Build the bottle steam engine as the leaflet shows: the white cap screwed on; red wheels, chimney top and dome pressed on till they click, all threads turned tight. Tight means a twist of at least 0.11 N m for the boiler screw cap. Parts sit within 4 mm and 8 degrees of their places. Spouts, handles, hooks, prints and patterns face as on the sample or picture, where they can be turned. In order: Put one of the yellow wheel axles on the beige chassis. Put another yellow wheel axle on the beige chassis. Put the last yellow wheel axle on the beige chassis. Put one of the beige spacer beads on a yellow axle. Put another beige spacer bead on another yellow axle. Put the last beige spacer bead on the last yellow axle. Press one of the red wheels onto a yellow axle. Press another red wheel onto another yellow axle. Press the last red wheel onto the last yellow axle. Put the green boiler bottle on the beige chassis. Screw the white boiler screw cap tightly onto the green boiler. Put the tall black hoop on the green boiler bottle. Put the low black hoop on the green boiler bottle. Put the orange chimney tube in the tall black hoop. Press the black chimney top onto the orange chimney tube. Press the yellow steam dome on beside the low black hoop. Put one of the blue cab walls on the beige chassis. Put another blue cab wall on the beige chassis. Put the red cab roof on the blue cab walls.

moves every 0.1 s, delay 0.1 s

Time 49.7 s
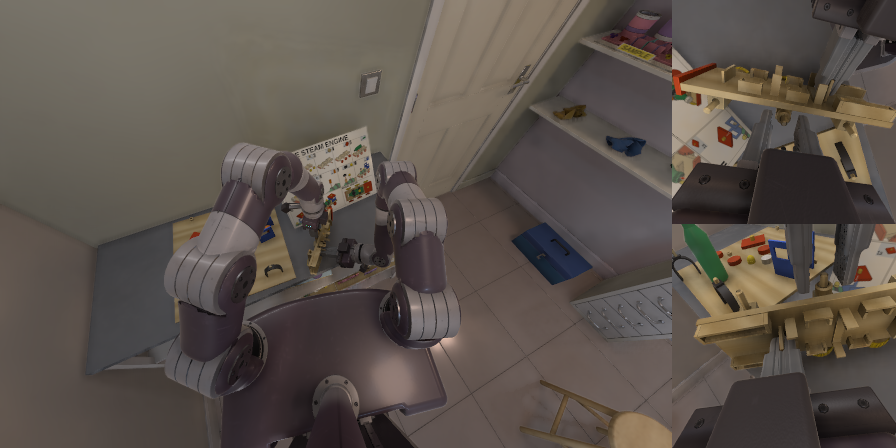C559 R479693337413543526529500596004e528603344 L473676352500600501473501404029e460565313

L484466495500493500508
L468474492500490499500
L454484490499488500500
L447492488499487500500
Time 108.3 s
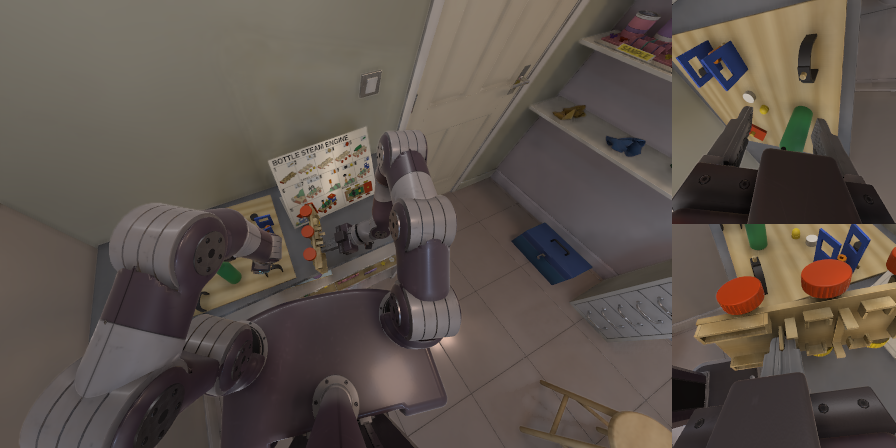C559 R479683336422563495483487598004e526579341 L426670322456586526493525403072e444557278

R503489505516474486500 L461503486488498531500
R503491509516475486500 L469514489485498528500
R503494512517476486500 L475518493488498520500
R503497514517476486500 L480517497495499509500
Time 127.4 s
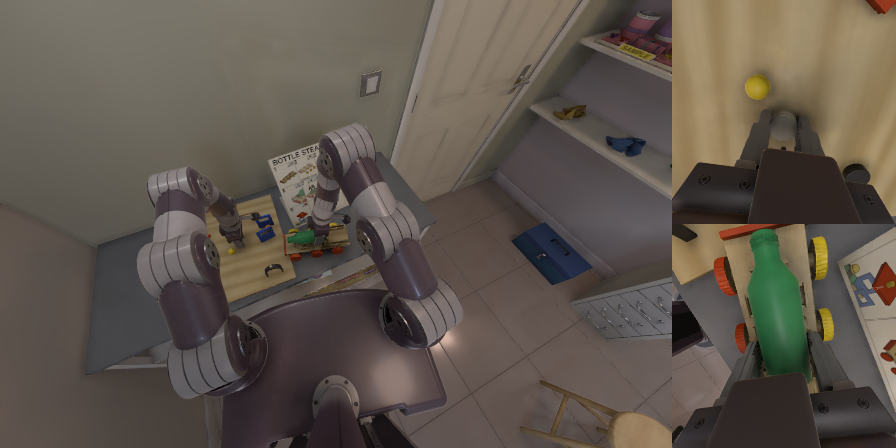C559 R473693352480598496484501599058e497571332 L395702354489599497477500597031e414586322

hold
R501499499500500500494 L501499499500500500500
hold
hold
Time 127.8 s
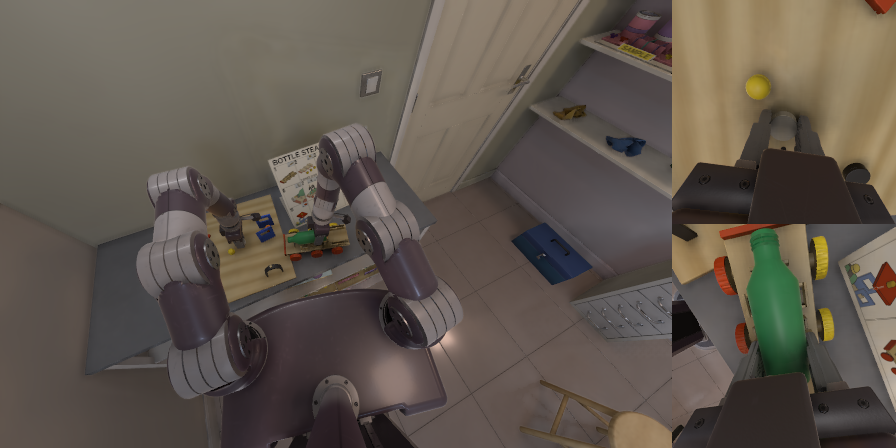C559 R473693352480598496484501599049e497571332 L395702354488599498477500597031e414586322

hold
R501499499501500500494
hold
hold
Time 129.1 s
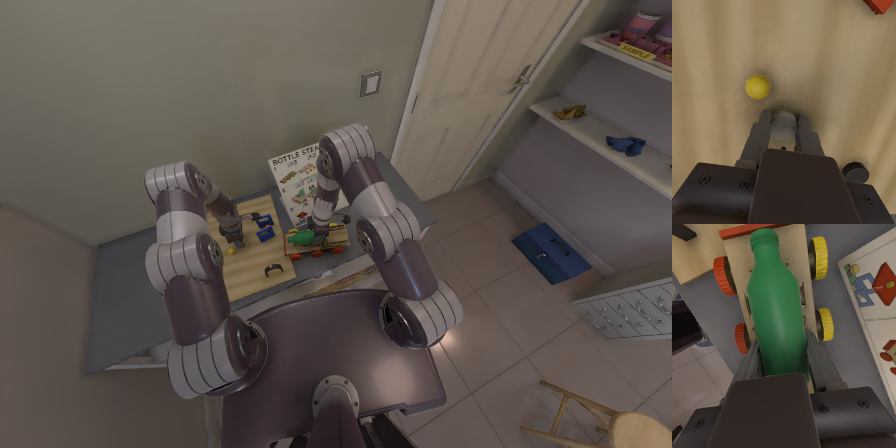C559 R473693352480598496484501599049e497571332 L395699354487599500478497597031e414579322

R502499498500500501500 L511456503520510500500
R501494498499500504500 L522458502522511494500
R501490498498500506500 L531463500521512489500
R501491499498500508500 L539469498519513483500
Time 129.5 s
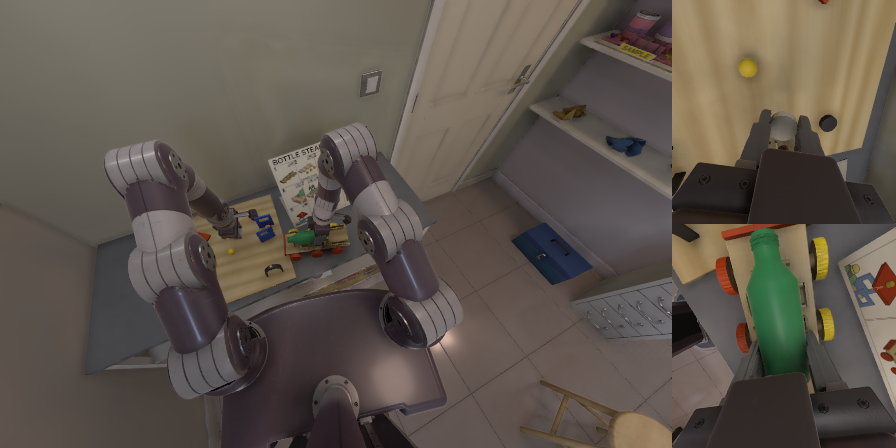C559 R473692352478597496484501599049e498570332 L399683356490596527490473596031e415564315

R501494499498500510500 L546474496515513477500
R501496499498500511500 L548477495511514474500
R501496499498500511500 L548478493507515473500
R501496499498500510500 L547478491503517473500
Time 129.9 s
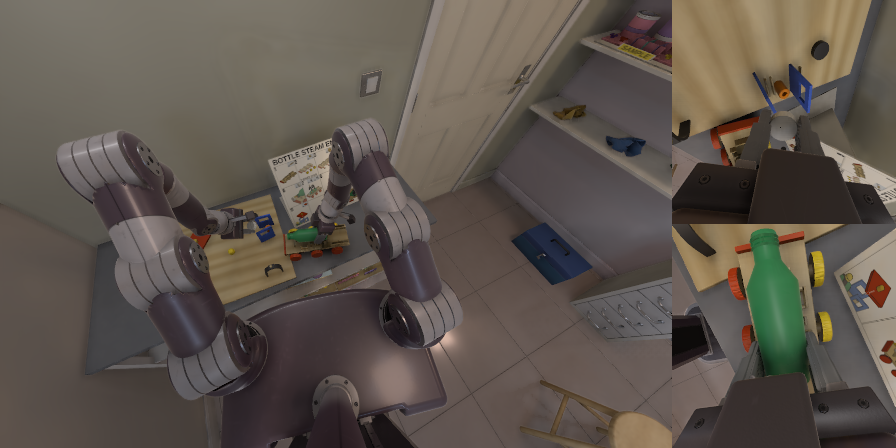C558 R473689352465593493484501599049e504569334 L417671355525585547497453588031e412556308

R501497499498500510500 L545479490500519474500
R502497500498500511500 L542485490497520477500
R502497499498500511500 L538491490494521480500
R502497499498500510500 L530502493495516485500
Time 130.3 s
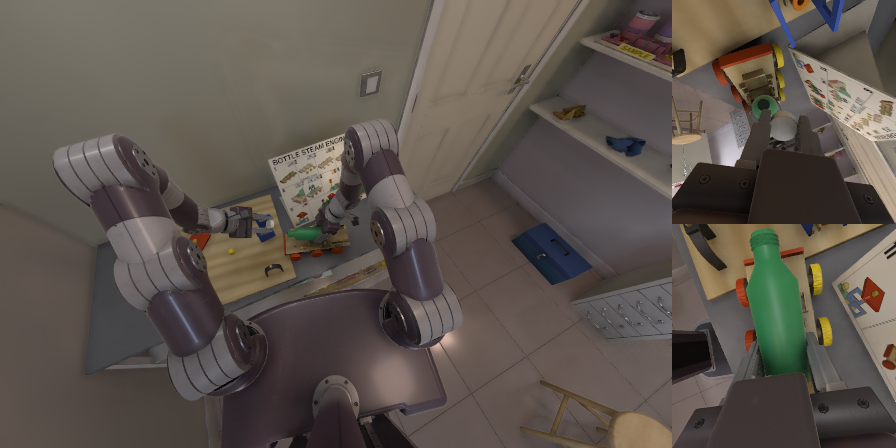C558 R473688352450586491484501599049e509571337 L437662351565568534503453588031e410559310

R502497499498500510500 L519512498497508492500
R501497498499500509500 L510510500498503497500
R501497498499500508500 L504504499
R501498499499500506500 L501500499
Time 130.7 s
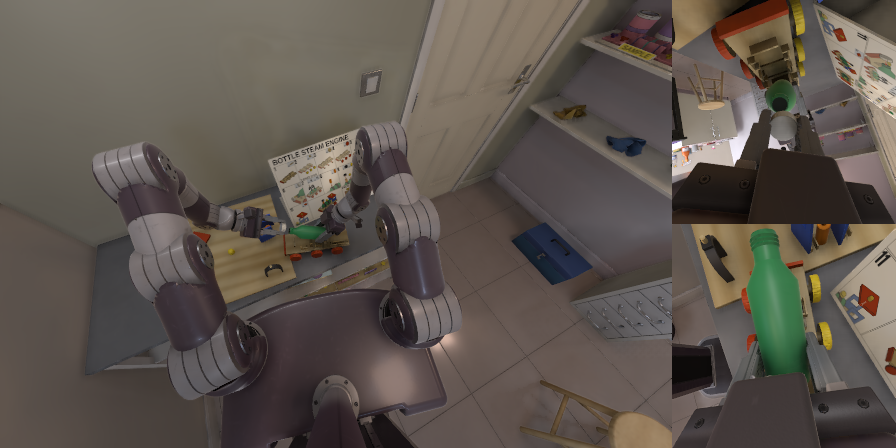C559 R474687352437577489484501599049e515575340 L446665349578559518511458590031e410567315

hold
hold
hold
hold
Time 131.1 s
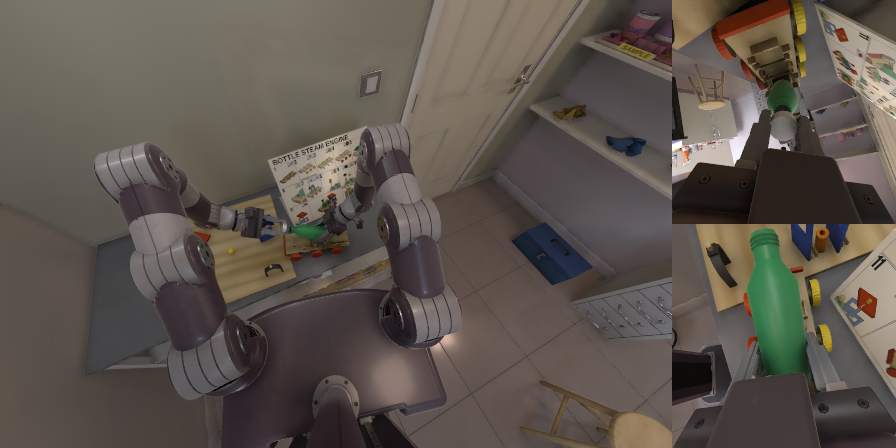C559 R474687352434574489484501599049e516576341 L446665349578560518511458590031e410567316

L501501499
L502502500500500499500
L503503500
L503503500500500499500
L503504500500500498500
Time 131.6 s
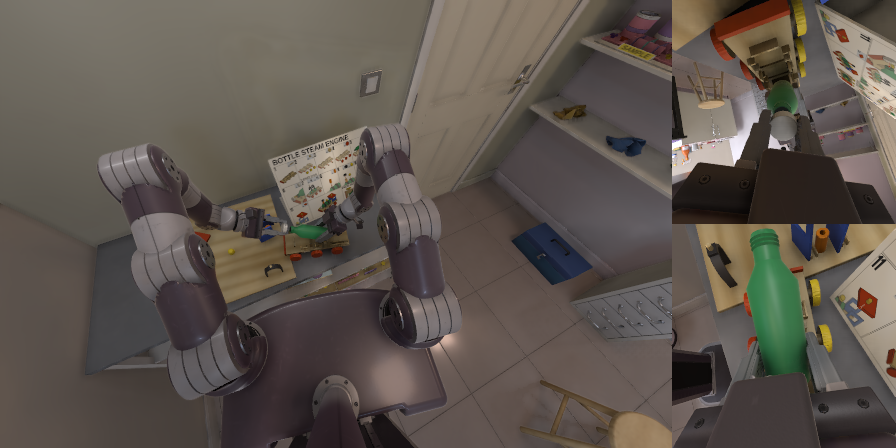C559 R474687352434574489484501599049e516576341 L447666350579559518510458590031e410568317

L503504500
L503503500500500499500
L503502499500500499500
L504502499
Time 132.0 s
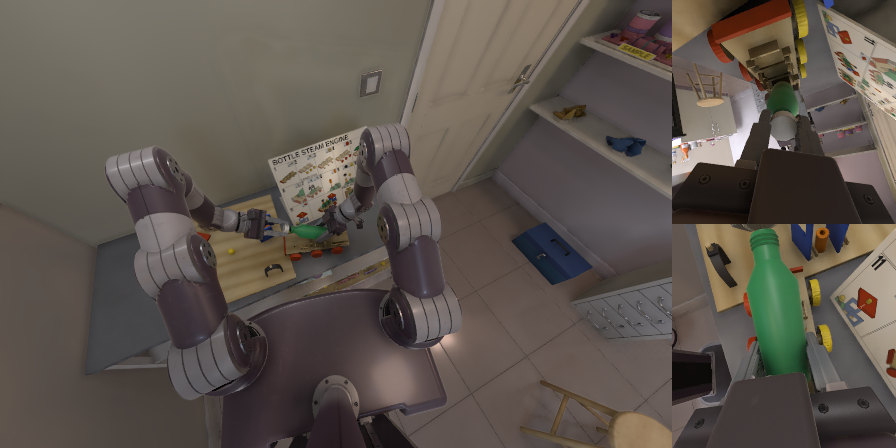C559 R474687352434574489484501599049e516576341 L448668350580557518510458590031e410571318

L505503500
L505502500
L504501500
L504501500
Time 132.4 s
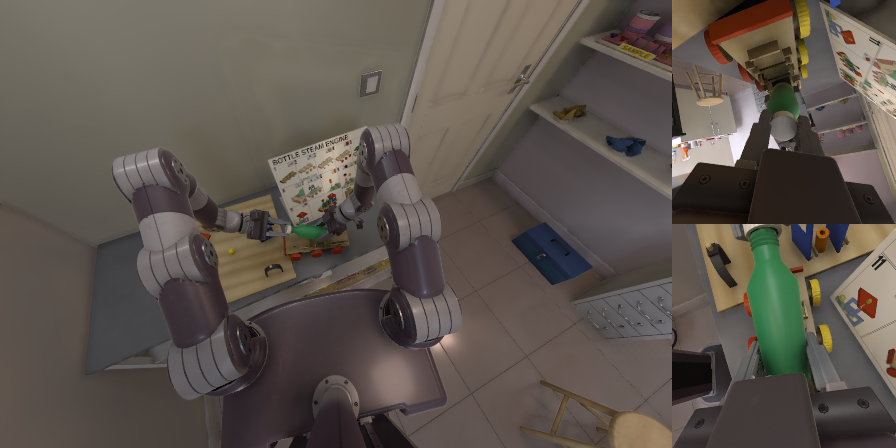C559 R474687352434574489484501599049e516576341 L450670350580557518509458590031e411573319

L505502500
L505502500
L505502499
hold
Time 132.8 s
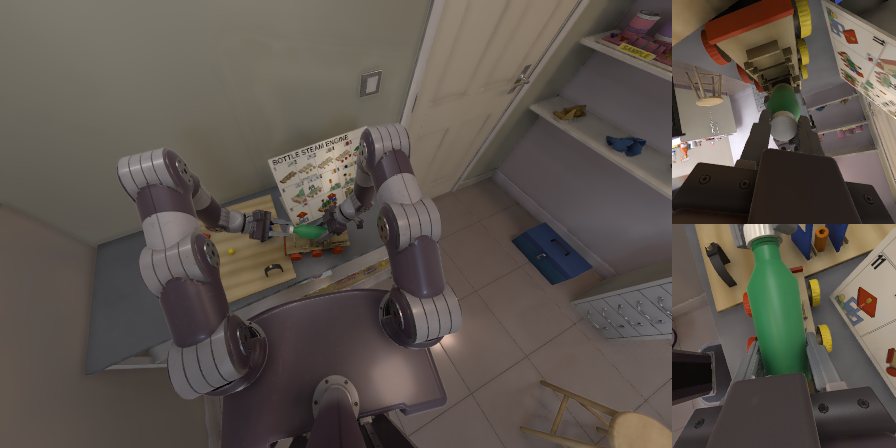C559 R474687352434574489485501599049e516576341 L451671351580557518510458590031e412573320

R500499499500500500500 L500499499
hold
hold
hold
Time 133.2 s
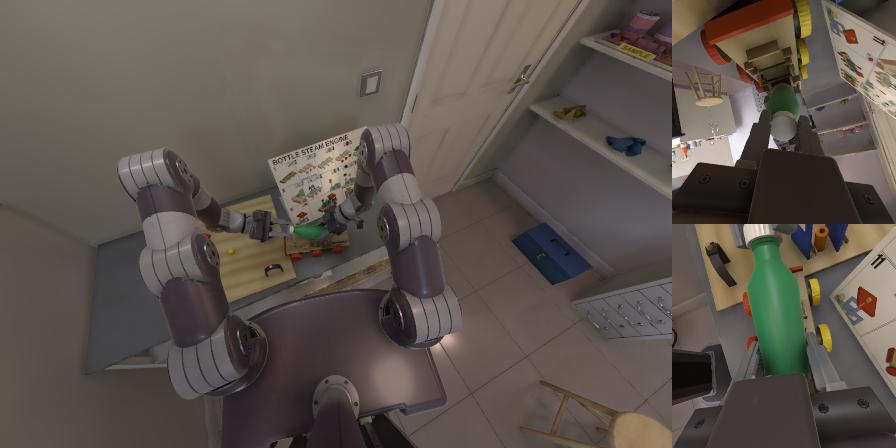C559 R474687352434575489484501599049e516576341 L451671351580557518509458590031e412573320

hold
hold
L500499499509504501500
R500499499 L501499499520510502500
L501499499532517504500
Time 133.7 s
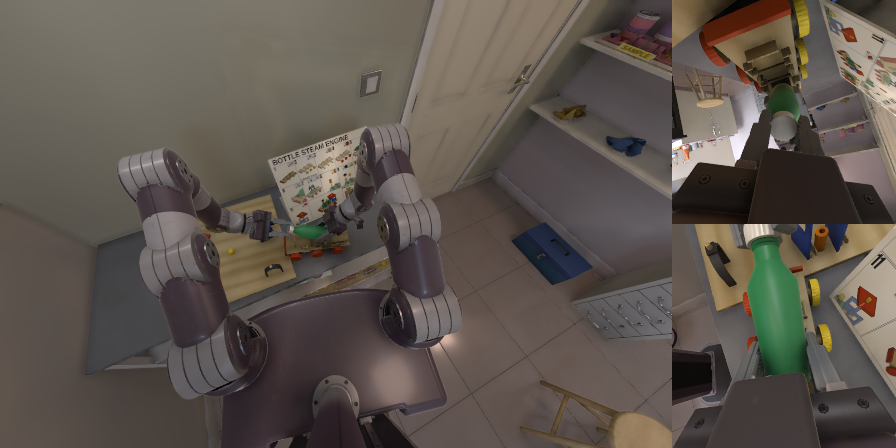C559 R474687352434575489484501599049e516576341 L451671350581556519512453588031e412573320

L501498500542522506500
L501498499545524507500
L502498499546524507500
L502498499546525507500
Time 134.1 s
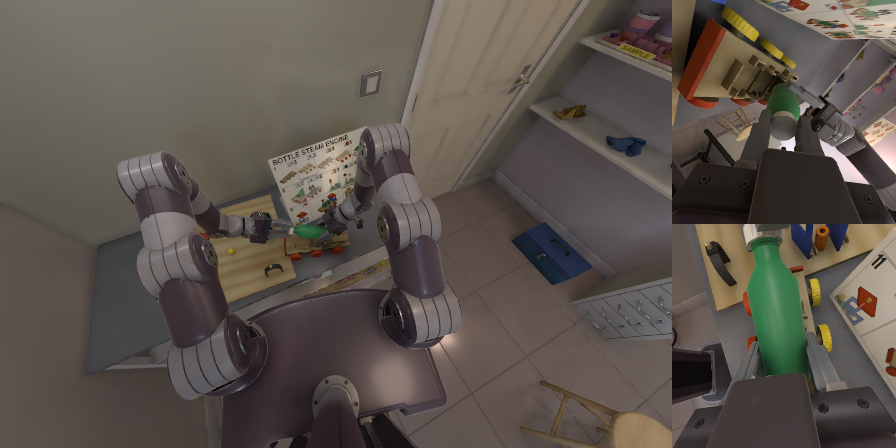C559 R474687352435575489484501599049e516576341 L451670351583550525541415532031e409576320

L502498499546525507500
L502499498546525506500
L501499498547525507500
L501499498546525507500
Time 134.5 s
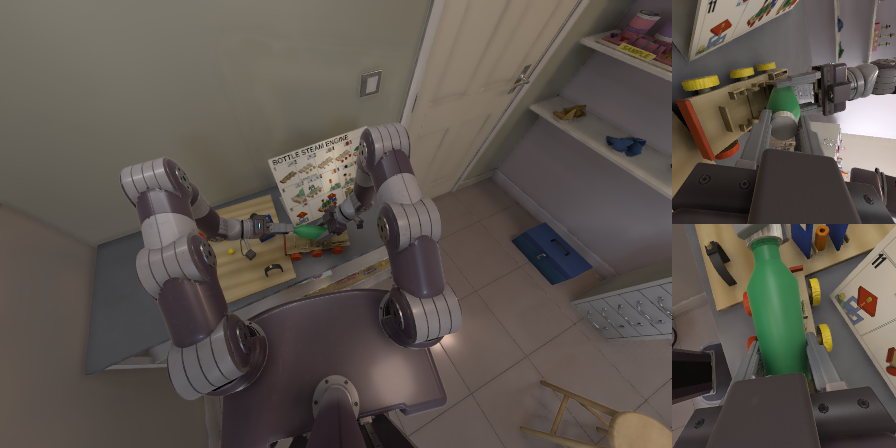C559 R474687352435575489484501599049e516576341 L452670351588541525548425455031e407581321

L502499498546525507500
L502499498546525507500
R501499499500500501500 L501499497546524507500
L501500497546524507500
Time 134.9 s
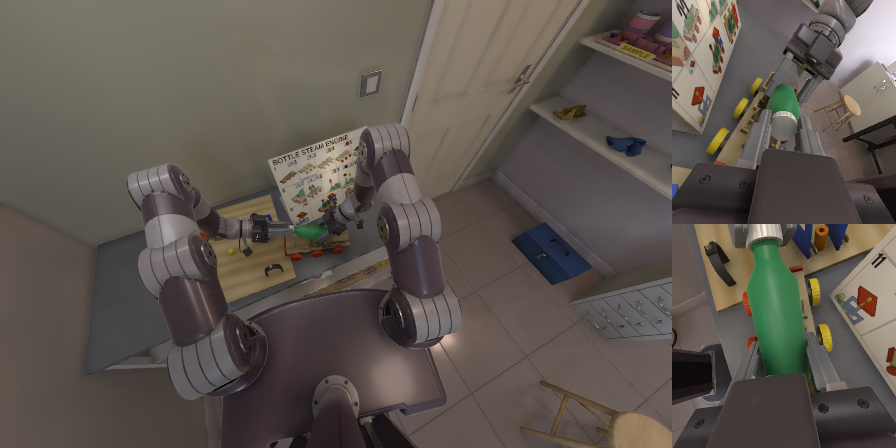C559 R474687352435575489485501599049e516576341 L452670350592536517525481405031e407585322

L501500498545524508500
L501500498546524508500
L500500498546524508500
R500498499 L500500498546525508500
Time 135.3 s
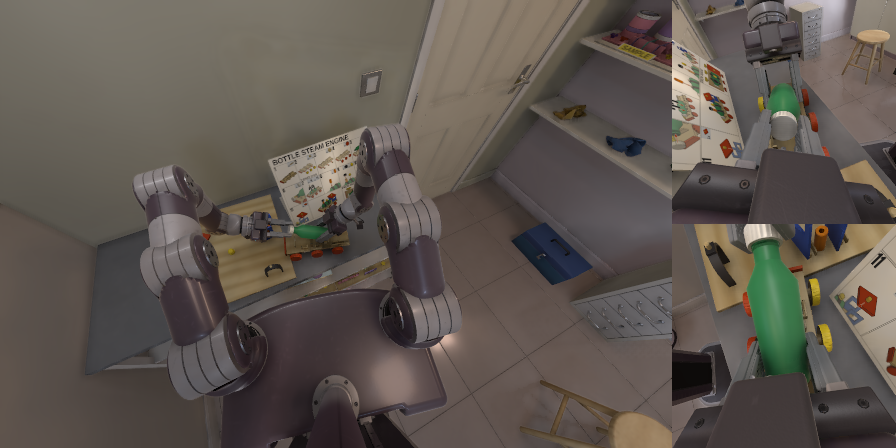C559 R474687352434575489485501599049e516576341 L452670350593536509493541409031e408586322

L500500499546525508500
L500500499546524508500
L501501499546524508500
L501501499546524508500
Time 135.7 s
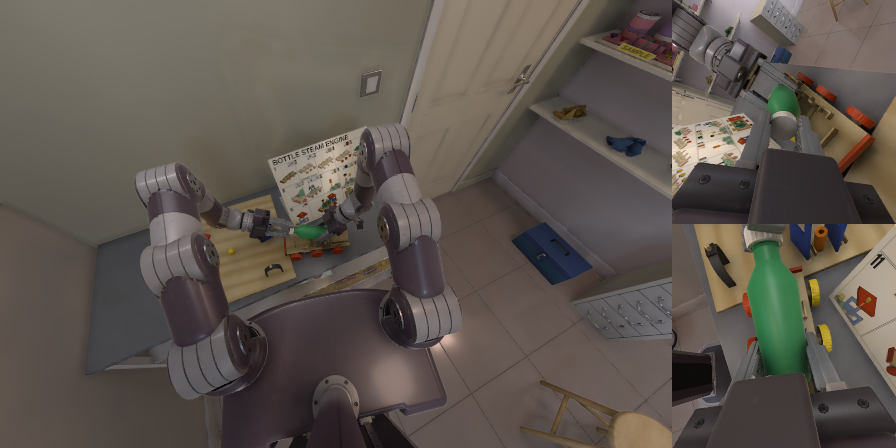C559 R474687352434574489485501599049e516576341 L452670350590544502458587475031e410583322

L500501499546524508500
L500500500546524508500
Re499500499 L500500500547524508500e504488500
L501500500546524508500
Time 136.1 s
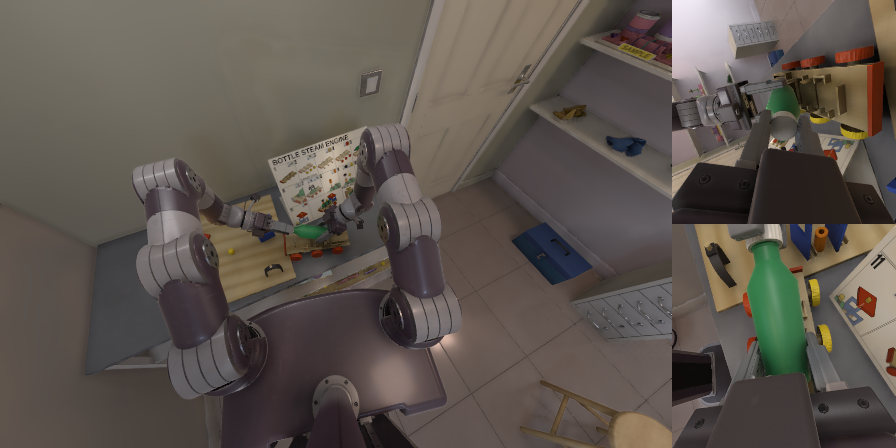C559 R474687352434574489485501599049e517576341 L452671350585552503454572552031e412578321

L501500500544523507500
L501500500536519506500
L500499500527514504500
L501499500520510503500
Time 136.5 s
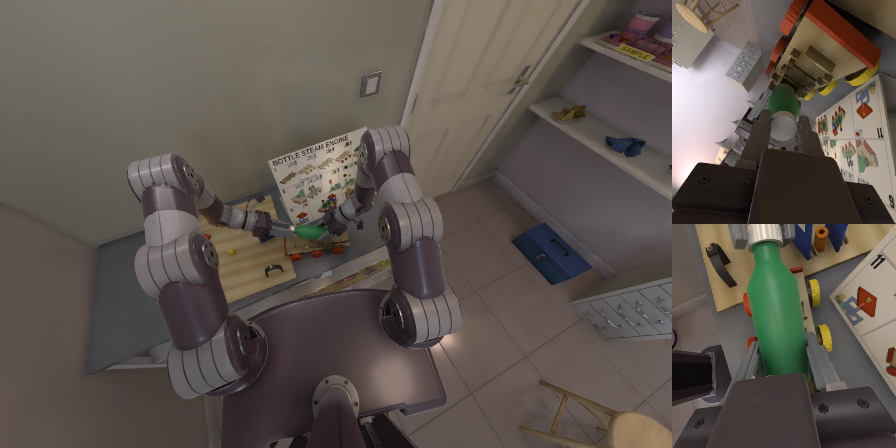C559 R474687352434574489485501599049e516577341 L452672350582557509473524593031e413576320

L501499500515507502500
L501500500508504501500
hold
L501499499
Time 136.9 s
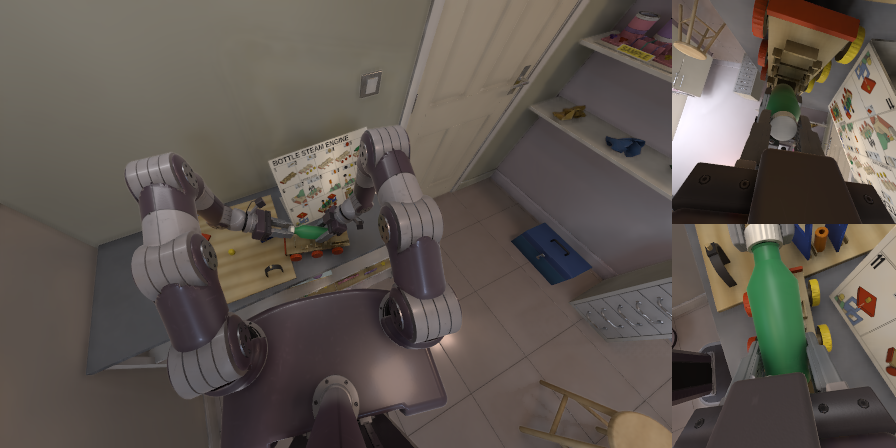C559 R474687352434574489485501599049e516577341 L452672350581557512482506598031e413576320

hold
L501499499500500500515
hold
hold
hold
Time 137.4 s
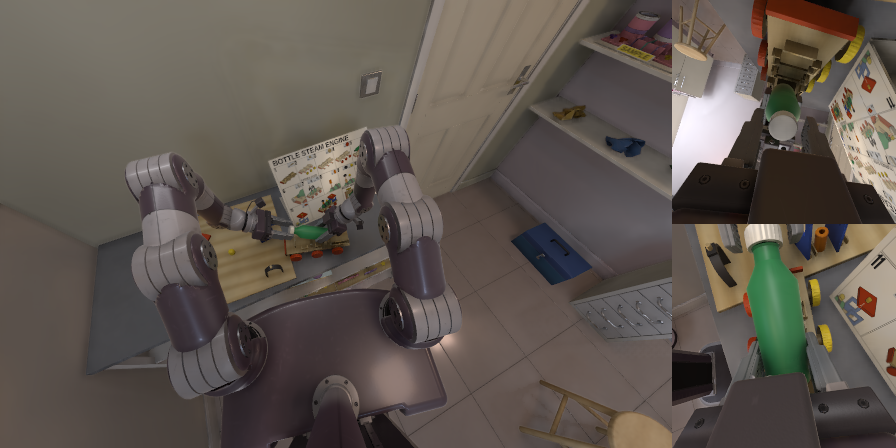C559 R474687352434574489485501599049e516577341 L452672350581557511482506598046e413576320

L500499499499499500500
L500499499491495499500
L501499499481489497500
L501499499469483494500
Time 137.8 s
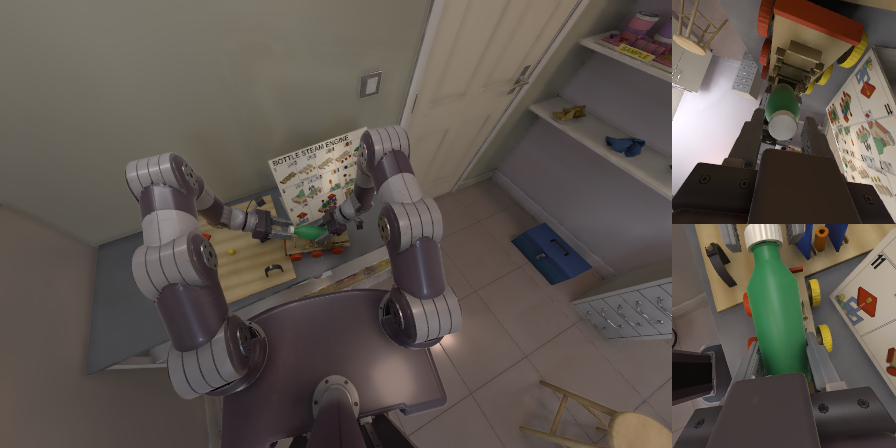C559 R474687352434574489485501599049e516577341 L452672350581557510477516596046e413576320

L501499498459478492500
L501499498455475492500
L501499499454474493500
L501498499455475493500
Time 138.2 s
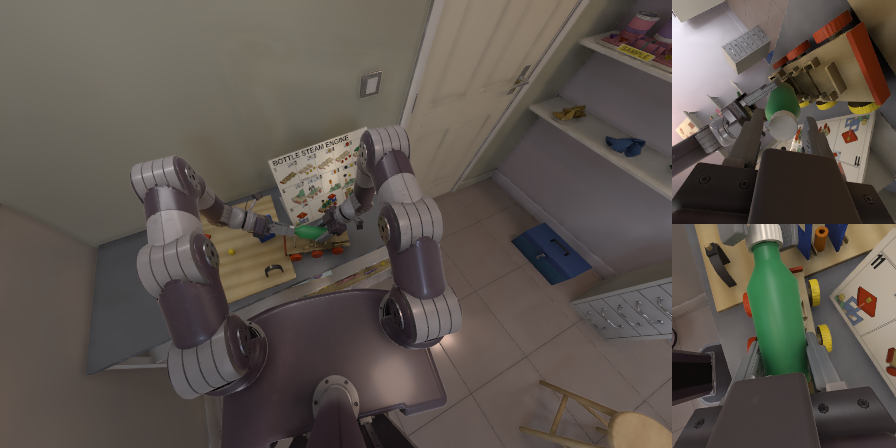C559 R474687352434574489485501599049e516577340 L452672350585552505454569557046e412579321

L501498499455474493500
L501499499455474493500
L501499499455474493500
L501499499455475493500
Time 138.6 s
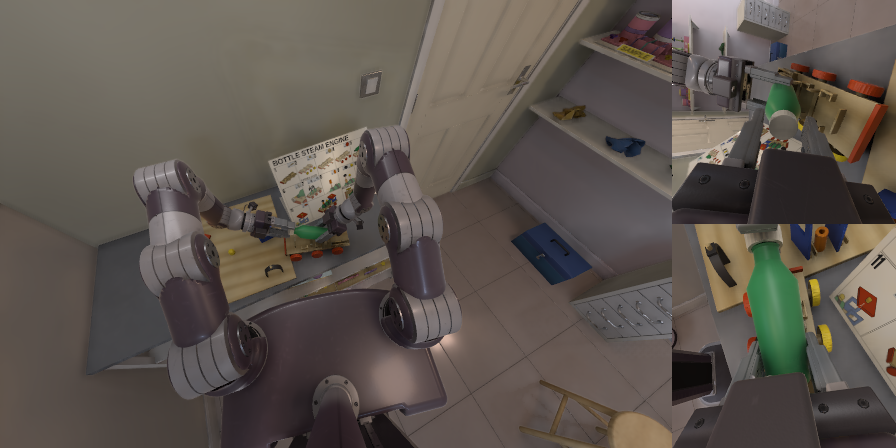C559 R474687352434574489485501599049e516577341 L452672350589545506458586471046e410582322

L501499500454475493500
L501498500454474493500
L501499499454474494500
L501499500454475494500
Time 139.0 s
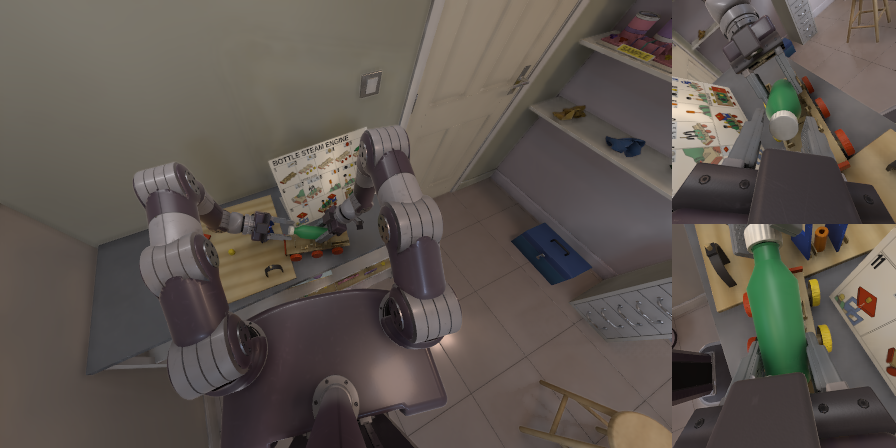C559 R474687352434574489485501599049e516577340 L453671350590542510485553417046e409584322

L501499500455476494500
L501499499455476494500
L501499499454476494500
L501500500454476494500
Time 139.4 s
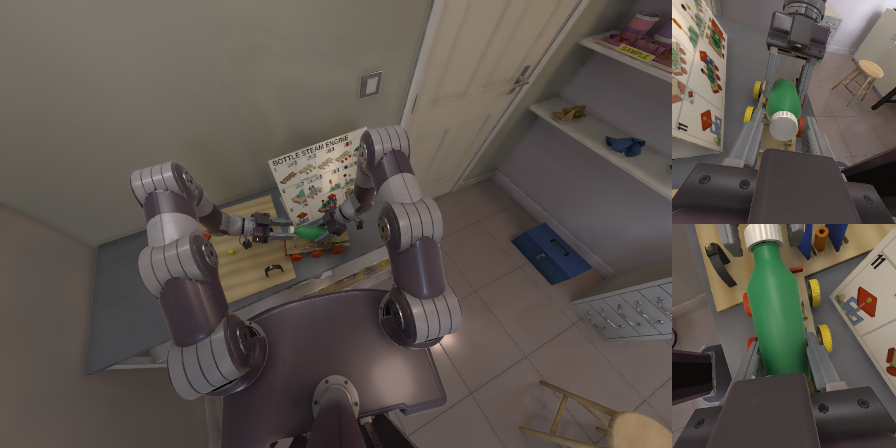C559 R474687352434574489485501599049e516577341 L453671350589542515522487403046e409583322

L501500500453476494500
L501499499453476494500
L501500499454476494500
L500500499454477493500
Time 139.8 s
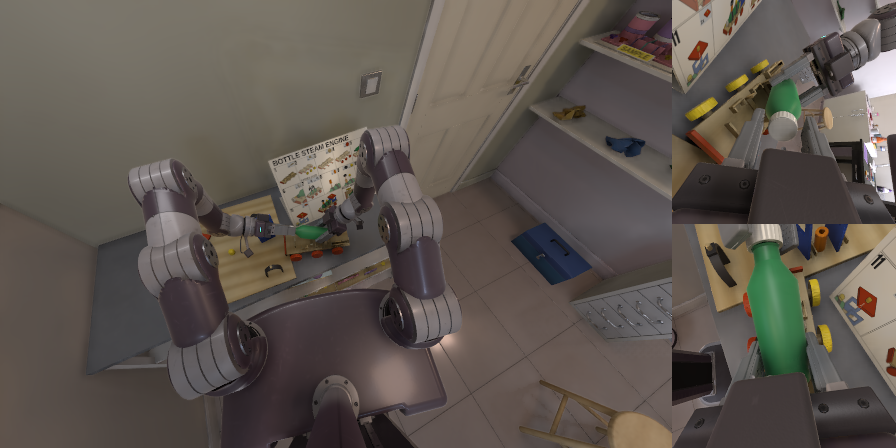C559 R474687352434574489485501599049e516577341 L453672351587545517547428449046e410581321

L500499499454477492500
L501499499454476493500
L501500499453476493500
L501500499454477492500
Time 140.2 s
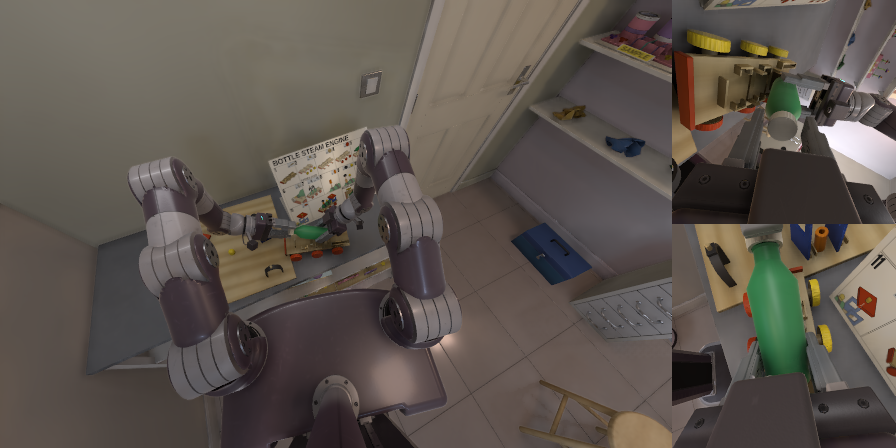C559 R474687352434574489485501599049e516577341 L453672351587548515540416535046e410580321

L501499499456477492500
L500499499464481494500
L500499499474487495500
L501499499482491497500
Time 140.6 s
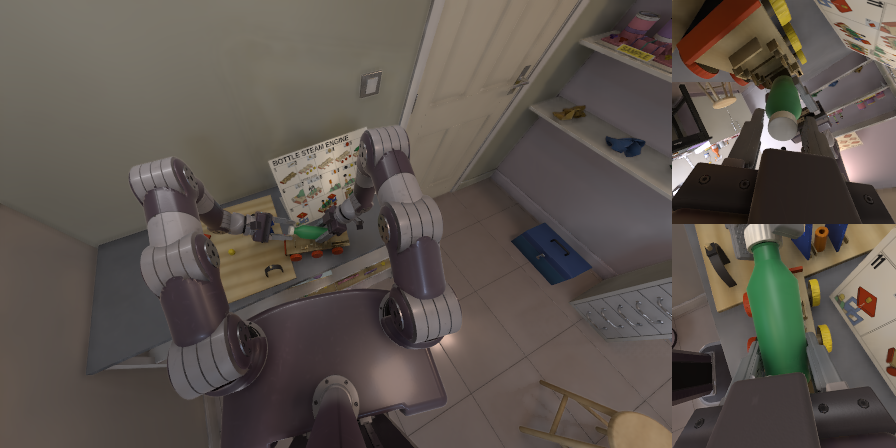C559 R474687352434574489485501599049e516577341 L453672351587547514516446583046e410580322

L501499499487493498494
hold
L500499499498499499494
L500499499500500500500
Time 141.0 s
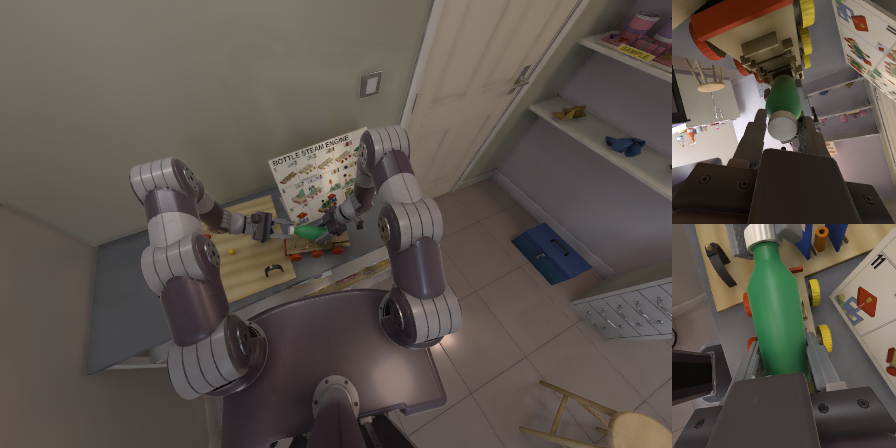C559 R474687352434574489485501599049e516577341 L453672351587547514510456589036e410580322

L501500499500500500494
hold
L501499499501500500494
hold
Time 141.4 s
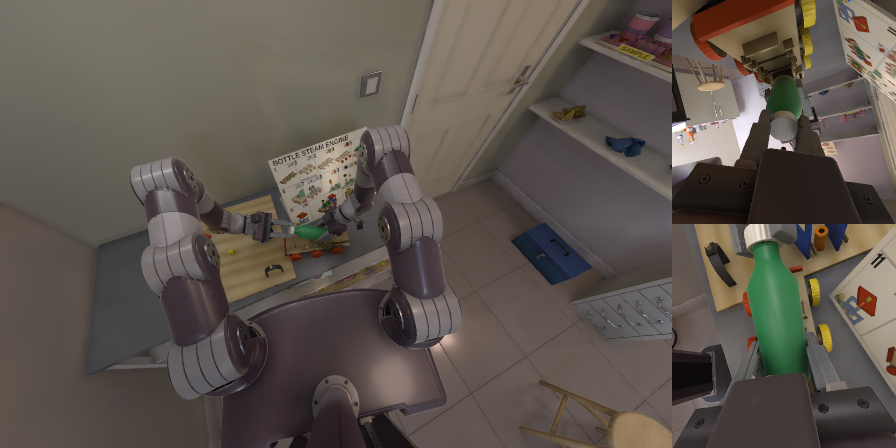C559 R474688352434575489485501599049e516577341 L453672350587547513509457590032e410580322

hold
L501499499500500500500
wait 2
L501500499509505501500
L501500499520511503500
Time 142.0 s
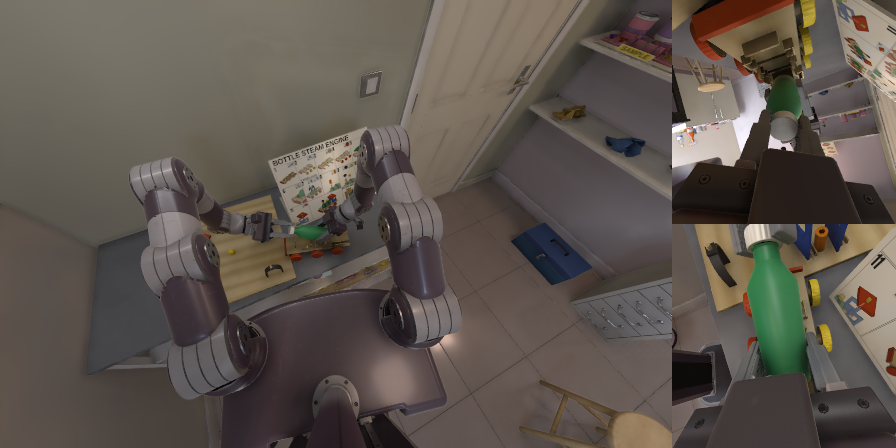C559 R474687352434574489485501599049e516577341 L453672350587547514511455589032e410580322

L501500499532517505500
L501499499541522507500
L501499499545524507500
L502500499546525507500
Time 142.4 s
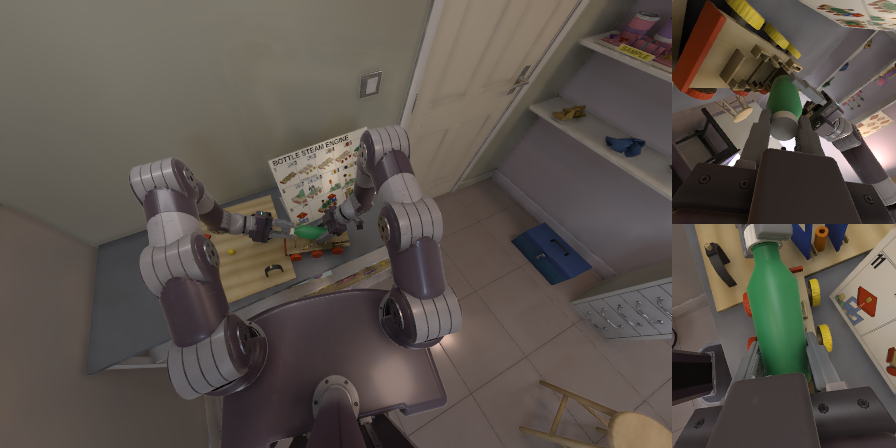C559 R474687352434574489485501599049e516577341 L453672350587547514536420548032e410580322

L501500499546525507500
L501499499546525508500
L501499499546525508500
L502500499546525508500
